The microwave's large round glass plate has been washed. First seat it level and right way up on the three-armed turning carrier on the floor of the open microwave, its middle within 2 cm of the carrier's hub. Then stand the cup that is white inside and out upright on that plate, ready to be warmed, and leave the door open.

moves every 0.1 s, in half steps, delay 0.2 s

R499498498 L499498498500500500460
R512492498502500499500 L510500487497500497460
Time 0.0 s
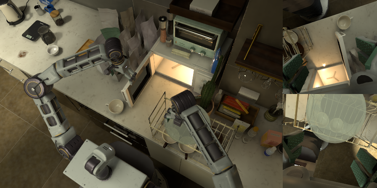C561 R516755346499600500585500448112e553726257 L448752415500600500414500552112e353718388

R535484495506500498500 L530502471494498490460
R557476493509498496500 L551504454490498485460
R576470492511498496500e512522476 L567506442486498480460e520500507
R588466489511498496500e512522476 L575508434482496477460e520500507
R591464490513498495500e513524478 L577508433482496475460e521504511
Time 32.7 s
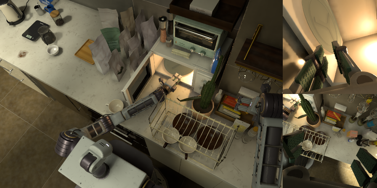C561 R584716341510594534589507454112e560725245 L523852468556533576532407517022e400837381

L483480485524510518500
L485482482526512518500
L483482485526512518500
L483482485524510518500
L485482484524510518500
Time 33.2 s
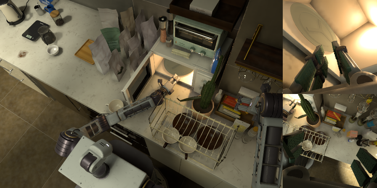C561 R584716341510594534589507455112e560725245 L520848464558525577549414491022e391838383

L489484487521508515500
L490488491514506509500
L493492494507504506500
hold
hold
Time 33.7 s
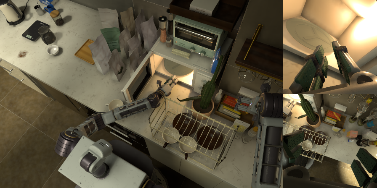C561 R584716341510594534589507454112e560725245 L517844461561519577559424472022e385837386

hold
hold
hold
L500498500
L501500502
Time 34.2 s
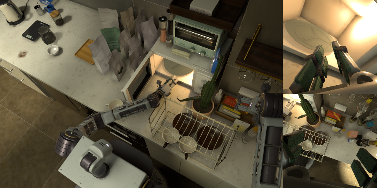C561 R584716341510594534589507454112e560725245 L517844461561520577560425472022e385837386

L498498501
hold
hold
L490500508498494494478
L483504517494486490500
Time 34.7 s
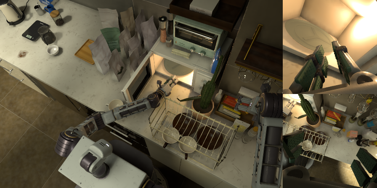C561 R584716341510594534589507454112e560725245 L517845461561520577560425472022e386837386

L477508524490480487500
L474508527490476485500
L474508532489474483500
L473508530489474483500
L473510530489474483500
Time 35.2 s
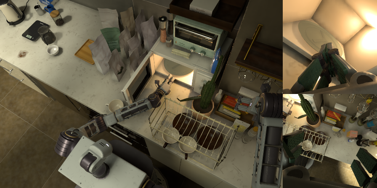C561 R584716341510594534589507454112e560725245 L512847468548519585553416489000e391840381

L473510530489474483500
L473508530489474483500
L473506530489474483500
L473508530489474483500
L473508530489474483500
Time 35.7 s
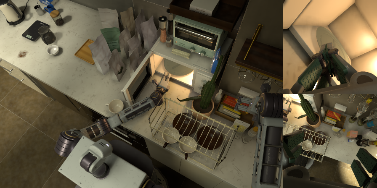C561 R584716341510594534589507454112e560725245 L505850477530522593539408510000e398841377

L475510529490474485500
L475510529490478485500
L478512526493482488500
L481514522496486491500
L485514521500488494500
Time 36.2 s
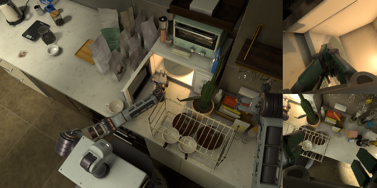C561 R584716341510594534589507454112e560725245 L499854485513528595522405524000e406838377

L488512518500490496500
L492506507
hold
L496496500
hold
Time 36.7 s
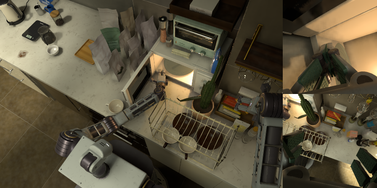C561 R584716342510594534589507454112e560725245 L497857489508527596516405526000e408836378

hold
hold
L503496507
L508496514
L511496511
L510498505
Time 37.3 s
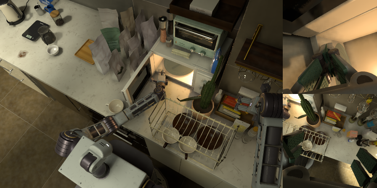C561 R584716341510594534589507454112e560725245 L498857490508527596516405526000e410835379

L511496502
L511496500
L513496499
L513498499
L513498499
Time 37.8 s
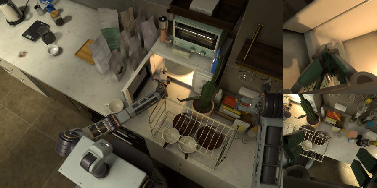C561 R584716341510594534589507454112e560725245 L501857491507527596516405526000e414832380

L514498499
L513498501499502498500
hold
L514498503
L513498501
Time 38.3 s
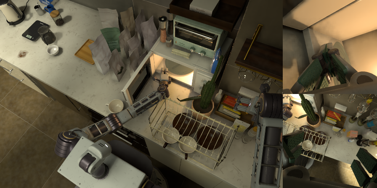C561 R583716341510594534589507455112e560725246 L502857491506528596516405526000e416830380

hold
L508498503
hold
L504498499
L493492483501506502500
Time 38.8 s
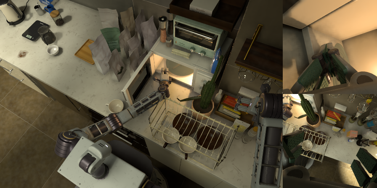C561 R584716341510594534589507454112e560725246 L503857491507528596516405526000e416830380

L486486469505510507500
L487476460510516513500
L497470454512520519500
L503466452512522521500
L509468451513524523500
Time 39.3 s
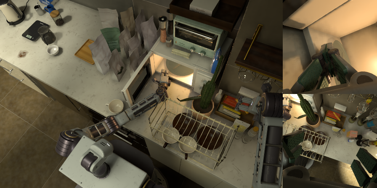C561 R584716342510594534589507454112e560725245 L503854484514525596526406521000e406838377

L512470453513526523500
L514470454513526523500
L510472455513524523500
L505474457515522522500
L501478463515522522500
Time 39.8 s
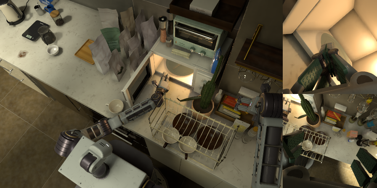C561 R584716342510594534589507455112e560725245 L506846471532519593548412501000e394842376

L500478468515522522500
L499480470516520524500
L499482470516520524500
L498482473515520522500
L497484475514516518500
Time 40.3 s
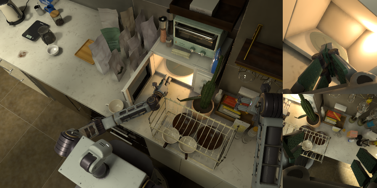C561 R584716341510594534589507455112e560725245 L507841461546515587565427478000e383841380

L497488482510512515500
L498490490505508509500
L498494494503504503500
hold
hold
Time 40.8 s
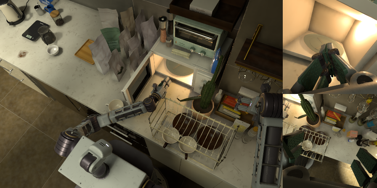C561 R584716341510594534589507454112e560725245 L507839456555514583570439464000e378839384

hold
L485492478501510502540
L471486453503520503540
L458482431505528502540
L451480418507532502500
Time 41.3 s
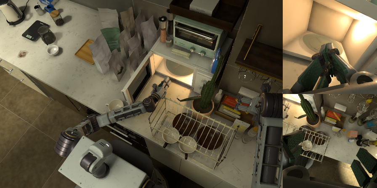C561 R584716342510594534589507455112e560725245 L505838453558514580569440460008e371839384

L448480411508536503500
L449480408508538503500
L445482410508538503500
L442482413507538502500
L433484417506538500500
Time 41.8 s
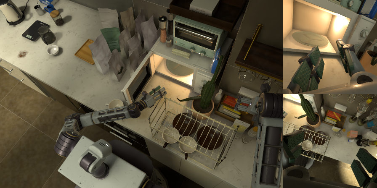C561 R584716341510594534589507455112e560725245 L492834430580512559555445437041e343829386

L430486424504536499500
L439490442504530499500e427442488
L452494461504522499500e448454488
L459496471501518497500e459468482
L459494473501518497500e461478472
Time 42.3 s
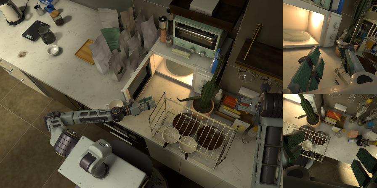C561 R584716341510594534589507455112e560725245 L475831412594510533533449421041e320814383

L462496474501516497500e465492466
L466496479501514497500
L468498484499512498500
L467498487500510500500
L467498487502510499500e485522444
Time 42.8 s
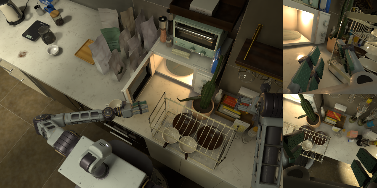C561 R584716341510594534589507454112e560725246 L466830405598508518520448417041e311811373

L469498486501510497500
L467498487502510499500
L453498490504514500500
L438498494508516503500
L428500496510518505500
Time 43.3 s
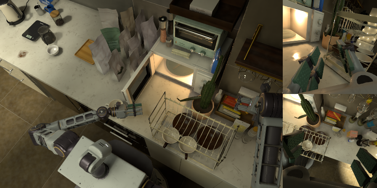C561 R584716341510594534589507454112e560725246 L457830402599508508511450414041e306815358

L419502506514520508500
L405504522520520512500
L402506534524520517500
L403508542527518520500
L404508546527518520500
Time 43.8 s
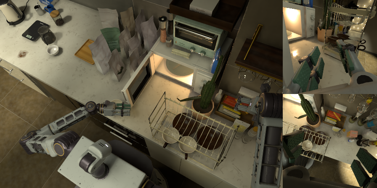C561 R584716341510594534589507455112e560725246 L434831405598517493500462408041e299808346

L403508544527518520500
L403508544527518520500
L404508546527518520500
L407514547525518516500e496484517
L413520547523518510500e498486522
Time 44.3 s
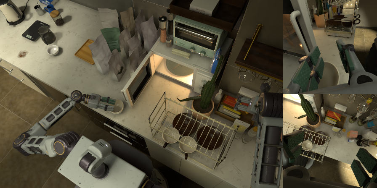C561 R584716342510594534589507455112e560725246 L408834417591538484489485402041e296804345

L431534544516518502500
L451550540508518493500
L468556534501516485500
L481556529497514482500
L487550522498510484500
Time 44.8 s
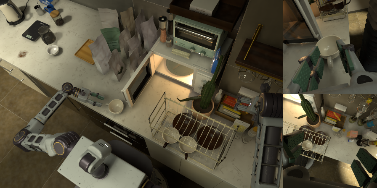C561 R584716342510594534589507454112e560725246 L389845429587542475473499404041e298803354

L489540517498508488500
L495524508499506492500
L499506503
hold
hold
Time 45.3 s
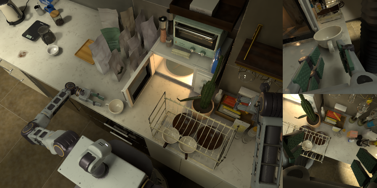C561 R583716342510594534589507454112e560725246 L386856434589530466464500407041e303808362

hold
hold
hold
L501498497
hold
L501498497
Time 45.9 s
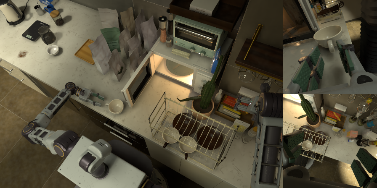C561 R584716342510594534589507454112e560725246 L386856434589531467465500406041e303807362

hold
hold
L513508489500498500500
L526518479500496500500
L530520478500496500500e502508493
L529512482500496500500
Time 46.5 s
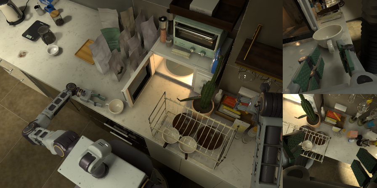C561 R583716342510594534589507454112e560725246 L389858432589531468466500406041e303809361

L525508488
L522504489
L512500493
hold
hold
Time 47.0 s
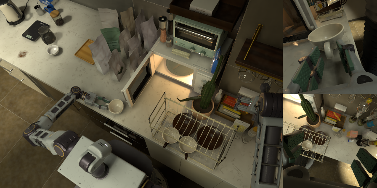C561 R584716342510594534589507454112e560725246 L395861429590531469468500405041e304810360

L499496498500500500460
hold
hold
hold
hold
hold
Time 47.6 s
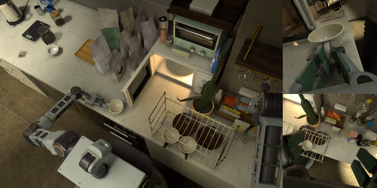C561 R584716342510594534589507454112e560725246 L395861429590531469468500405013e304810360

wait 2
L498478484500498500500
L500462468500496500500
L511466446499490498500e486512432
L523482433499484498500e495532410
L530490424501480497500e494522402
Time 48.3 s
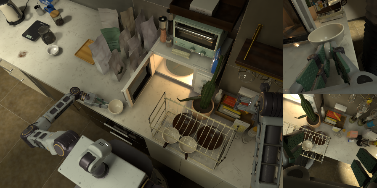C561 R583716342510594533589507454112e560725245 L396857425590532472470500404013e301809351

L536490417500478496500e493506400
L546490420499474496500
L559492430499472498500
L570494447499472498500e499490449
L574494469499472496500e496490484
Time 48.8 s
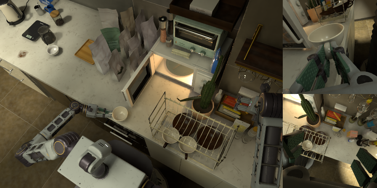C561 R584716342510594534589507455112e560725246 L406855404594532493493500400013e299811324

L573496484499472498500
L570498492499474498500
L562496493499476498500
L539496496499484498500
L519496499502492499500
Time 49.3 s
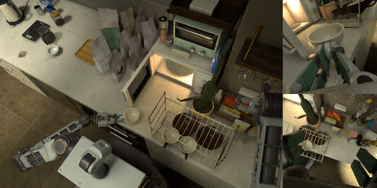C561 R584716342510594534589507454112e560725246 L426854398593532519521500402013e297808327

L511498500502496499500
L511498500499496498500
L511498500499496498500
L511496500500496500500
L511496500502496499500
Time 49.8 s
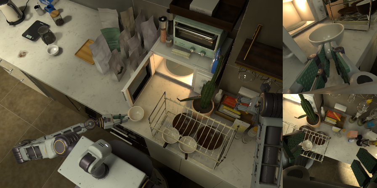C561 R584716341510594534589507454112e560725246 L432854398591532527529500404013e296804337

L514494497501496497500
L520490496500498496500
L518490497499498496500e513458589
L509496501500496500500e519448592
L505498502502492499500e521466569
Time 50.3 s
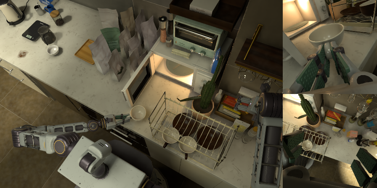C561 R584716342510594534589507454112e560725246 L436853398590530530532499405013e296791361

L512496504502492499500e516504530
L517494504502492499500e509532501
L519492504501492497500e507540491
L519492504499490498500e507546484
L521492505499490498500e509550484
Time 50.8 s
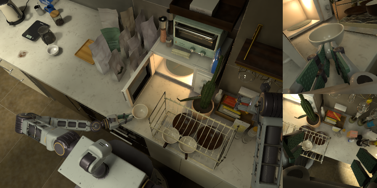C561 R584716342510594534589507454112e560725246 L439854399587531537539500408013e300791370

L527492509501486497500e517564483
L536490516501480497500e528584478
L544488519501476497500e541596478
L550488523501474497500e555602481
L555488530501474497500e570604486
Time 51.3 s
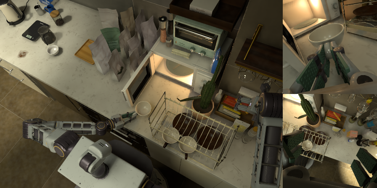C561 R584716342510594534589507454112e560725246 L448853402581531550553500415013e306810365

L558488540501474497500e583602491
L564486548501476497500e594592498
L565486556499480498500e599576506
L563486563501484497500
L564486570501488497500
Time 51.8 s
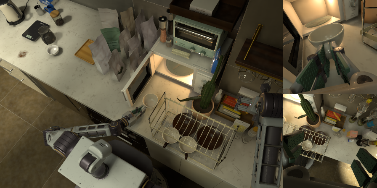C561 R584716342510594534589507454112e560725246 L465851413566531568572500431013e329836364

L561486575501490497500
L560486577502490499500
L560488577502492499500
L560486577501492497500e590510527
L558486578501492497500
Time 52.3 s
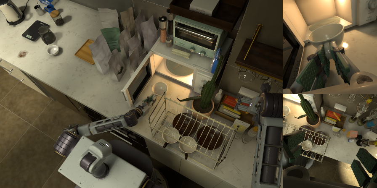C561 R584716342510594534589507454112e560725246 L483848433558532575579500439013e354843373

L558488578501492497500
L558488576503492497500
L554488573503492497500
L544488562502492499500
L531490546
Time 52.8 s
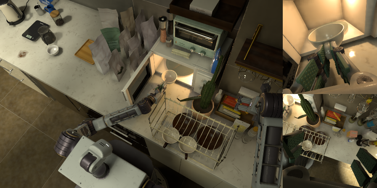C561 R584716342510594534589507454112e560725245 L502846453553531579583500445013e378842380

L515494528501496497500
L501496514501498497500
hold
hold
L494496500
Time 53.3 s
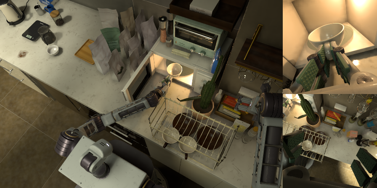C561 R584716341510594534589507454112e560725245 L509845462550532581585500447013e385839383

L501496508502498499500
L516498524502494499500e540494497
L528500539502492499500
L533500547502490499500
L535500551501490497500
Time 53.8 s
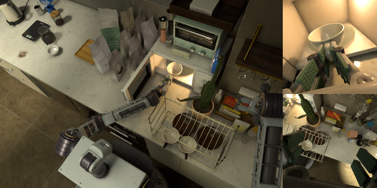C561 R584716341510594534589507454112e560725245 L512846466548531582586500450013e392838383

L537500550501490497500
L536500548502490499500
L536498548502490499500
L535500545499490498500
L530502540499492498500
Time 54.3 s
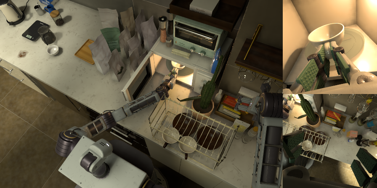C561 R584716342510594534589507454112e560725245 L522847480539531587591500459013e411828386

L521504531502494499500
L508508516
L499510503
L495510498
L495508498
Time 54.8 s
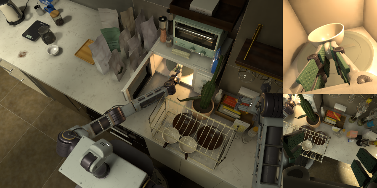C561 R584716342510594534589507454112e560725245 L529850489534531589593500464013e423819386

hold
hold
hold
hold
L496502500496500501526
